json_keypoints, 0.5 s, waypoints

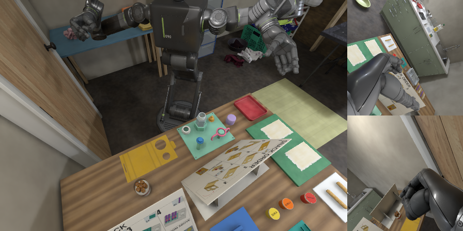R 428 -251 519, 59 76 -27, 81 -57 14, 0, tips 21 44 80, 17 48 124, 6 43 75, -10 40 67, -22 38 60. L 392 478 503, 97 -5 -23, 6 -90 43, 91, tips 15 12 123, 19 -106 124, 4 -83 122, -13 -88 122, -27 -97 106. Base. Camera 915 293 830, -54 -21 -81, -32 95 -4
{"right": {"points": [357.7, -342.5, 551.6, 419.8, -245.1, 517.6, 436.0, -256.5, 520.3], "thumb": [21.2, 44.3, 80.4], "index": [17.2, 47.6, 124.2], "middle": [5.7, 43.1, 74.6], "ring": [-10.3, 40.1, 66.5], "little": [-22.3, 38.5, 59.9]}, "left": {"points": [275.7, 483.8, 530.5, 395.5, 427.9, 527.5, 389.4, 528.0, 479.3], "thumb": [15.0, 12.0, 123.1], "index": [18.9, -105.6, 124.1], "middle": [4.0, -83.0, 121.7], "ring": [-12.5, -88.3, 122.5], "little": [-27.4, -97.1, 106.0]}, "base": [0.0, 0.0, 0.000]}

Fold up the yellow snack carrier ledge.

{"right": {"points": [357.7, -342.7, 551.1, 419.9, -245.4, 516.9, 436.0, -256.8, 519.7], "thumb": [21.2, 43.8, 80.4], "index": [16.9, 47.5, 125.0], "middle": [5.7, 43.6, 75.2], "ring": [-10.3, 40.3, 66.6], "little": [-22.3, 38.5, 59.7]}, "left": {"points": [276.6, 484.3, 531.2, 395.9, 437.2, 524.0, 390.8, 519.9, 484.4], "thumb": [15.0, 11.9, 123.1], "index": [15.3, -105.7, 124.2], "middle": [6.2, -43.5, 75.0], "ring": [-10.4, -39.9, 67.2], "little": [-20.4, -38.6, 61.3]}}
